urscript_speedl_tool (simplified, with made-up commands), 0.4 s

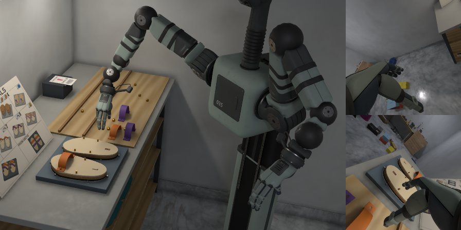R -195 949 1636, -1 100 -2, -21 -2 -98, 81, tips 12 -9 104, 20 86 105, 5 88 105, -8 34 55. L 318 754 965, 0 100 1, 83 -1 56, 81, tips 13 10 103, 18 -89 104, 3 -90 105, -11 -90 102. Base. Camera 1051, 4 48 88, 100 -9 0

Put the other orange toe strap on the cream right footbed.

right: speedl(in_tool([0.043, -0.170, 0.087, 0.02, 0.00, 0.04]), a=5)
right: rq_move(1)
right: set_thumb([0.000, 0.000, 0.000])
right: set_index([0.000, 0.000, 0.000])
right: set_middle([0.000, 0.000, 0.000])
right: set_ring([0.000, 0.000, 0.000])
left: speedl(in_tool([0.002, 0.000, -0.001, 0.00, 0.00, 0.00]), a=5)
left: rq_move(0)
left: set_thumb([0.000, 0.000, 0.000])
left: set_index([0.000, 0.000, 0.000])
left: set_middle([0.000, 0.000, 0.000])
left: set_ring([0.000, 0.000, 0.000])
set_base([0.000, 0.000, 0.000])
